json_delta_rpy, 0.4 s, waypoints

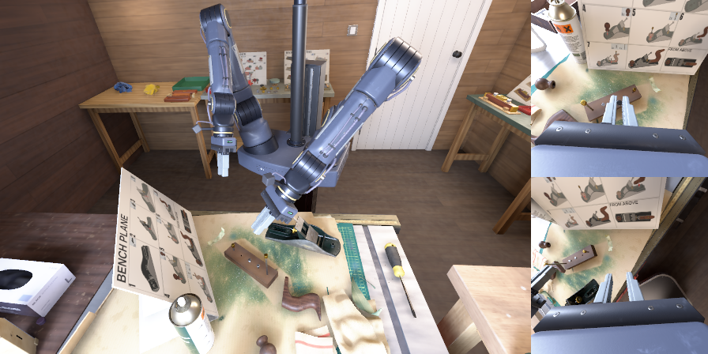R 399 -109 192, 41 12 -90, -46 -83 -32, 24. L 541 96 149, 52 -46 -72, -67 -74 0, 9. Base. Camera 939 345 670, -71 -38 -59, -44 90 -5

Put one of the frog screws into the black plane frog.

{"right": {"position": {"x": 0.0, "y": 0.6, "z": 0.0}, "rotation": {"roll": -0.2, "pitch": 0.0, "yaw": 0.0}}, "left": {"position": {"x": -49.8, "y": 52.4, "z": -1.8}, "rotation": {"roll": -1.0, "pitch": -0.8, "yaw": -26.0}, "grip": 0.06}}
